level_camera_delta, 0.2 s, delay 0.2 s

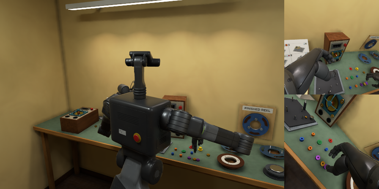R 338 750 1328, 0 100 0, 17 0 98, 32, tips 15 23 125, 24 70 125, 6 70 125, -10 41 66, -21 39 59. L 37 494 1540, 66 71 -26, -36 0 -93, 28, tips 15 -25 124, 24 -69 125, 7 -69 125, -10 -40 66, -21 -39 60. Base. Camera 836, -1 26 96, 100 2 0

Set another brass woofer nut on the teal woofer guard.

R501535500500500500499t500500500m500500500r500500500l500500500 L500500500500500500501t500500500i500500500m500500500r500500500l500500500
